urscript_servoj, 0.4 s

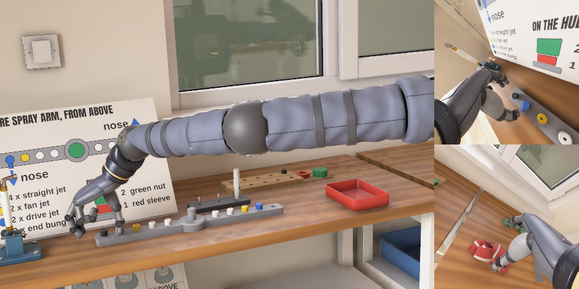R joints 87 40 -62 108 -118 98 -122, 559 -155 1052, 0 0 -100, 100 0 0, 96, tips 15 -12 123, 21 106 124, 4 106 125, -13 107 122, -28 104 102. L joints 72 78 -85 46 68 -51 51, 440 824 835, 0 0 -100, -31 -95 0, 67, tips 18 -3 124, 24 -85 125, 6 -86 125, -10 -41 66, -21 -39 60. Torso joints 618. Base. Camera -806 761 1314, 96 -16 -24, -18 -98 -6
servoj([1.5182, 0.6987, -1.0890, 1.8848, -2.0665, 1.7128, -2.1209]) # right
rq_move(0) # right
set_thumb([0.015, -0.012, 0.123]) # right
set_index([0.021, 0.106, 0.124]) # right
set_middle([0.004, 0.106, 0.125]) # right
set_ring([-0.013, 0.107, 0.122]) # right
set_little([-0.028, 0.104, 0.102]) # right
servoj([1.2490, 1.3671, -1.4891, 0.7952, 1.1873, -0.8946, 0.8976]) # left
rq_move(76) # left
set_thumb([0.018, -0.003, 0.124]) # left
set_index([0.024, -0.085, 0.125]) # left
set_middle([0.006, -0.086, 0.125]) # left
set_ring([-0.010, -0.041, 0.066]) # left
set_little([-0.021, -0.039, 0.060]) # left
set_torso([0.618])
set_base([0.000, 0.000, 0.0000])

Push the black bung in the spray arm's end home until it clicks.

servoj([1.5172, 0.6991, -1.0893, 1.8857, -2.0673, 1.7119, -2.1204]) # right
servoj([1.2857, 1.3819, -1.4667, 0.8126, 1.1641, -0.9398, 0.8789]) # left
rq_move(86) # left
set_thumb([0.015, -0.007, 0.124]) # left
set_index([0.024, -0.086, 0.125]) # left
set_base([0.000, 0.000, 0.0005])
